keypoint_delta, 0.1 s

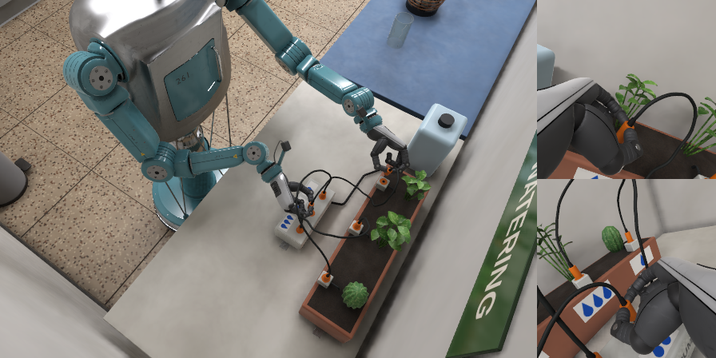R 150 982 455, 90 42 -14, -15 -1 -99, 3, tips 18 34 105, 19 58 108, 6 45 63. L 349 905 517, -13 42 -90, -99 0 14, 2, tips 19 -34 106, 18 -57 108, 7 -45 62. Base. Camera 1914, 2 88 48, 100 -2 0

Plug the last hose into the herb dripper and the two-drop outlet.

R504506499500497496502497505t500506497i501491496m500500500 L499506496504498497495498499t502481489i505519486m500500500
